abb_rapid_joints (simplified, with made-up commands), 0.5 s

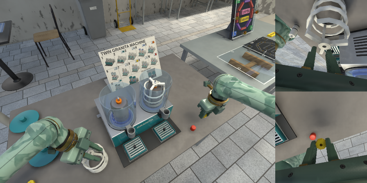R joints 57 52 -66 93 95 -98 -134, 482 -325 109, 1 -1 -100, 35 -93 1, 23. L joints 5 43 -24 126 95 -97 -27, 300 155 119, -7 -56 -83, 99 -11 -1, 25. Torso joints 316. Base. Head 0 49. Camera 152 0 656, 66 0 -75, 0 -100 0
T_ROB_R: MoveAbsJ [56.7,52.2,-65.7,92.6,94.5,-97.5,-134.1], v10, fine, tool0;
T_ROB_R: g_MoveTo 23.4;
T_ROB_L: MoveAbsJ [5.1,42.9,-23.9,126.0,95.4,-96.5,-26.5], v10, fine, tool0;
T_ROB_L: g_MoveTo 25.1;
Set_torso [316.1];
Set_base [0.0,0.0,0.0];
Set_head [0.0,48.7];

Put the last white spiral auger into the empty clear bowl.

T_ROB_R: MoveAbsJ [57.5,58.5,-66.3,111.1,99.7,-104.0,-148.4], v150, fine, tool0;
T_ROB_R: g_MoveTo 0.0;
T_ROB_L: MoveAbsJ [5.0,42.8,-23.9,125.9,95.2,-96.5,-26.7], v10, fine, tool0;
T_ROB_L: g_MoveTo 0.1;
Set_base [0.0,-0.1,0.0];
Set_head [-0.1,48.7];
